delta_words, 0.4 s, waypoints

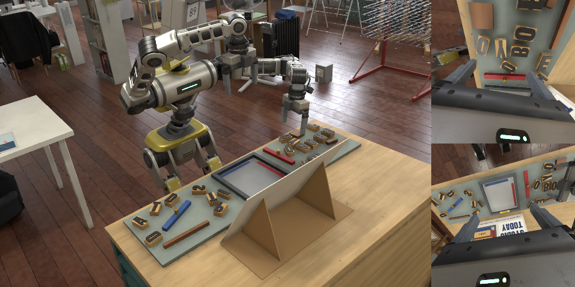R 37 536 1289, 0 100 0, 80 0 61, 110. L 237 785 1419, -11 99 -5, 47 1 -88, 110. Base. Camera 904, -5 51 86, 100 10 0

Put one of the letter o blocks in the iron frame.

R right 0 L left 26 down 14 near 41 tipaway 2 cw 19 tipright 6 B500500500
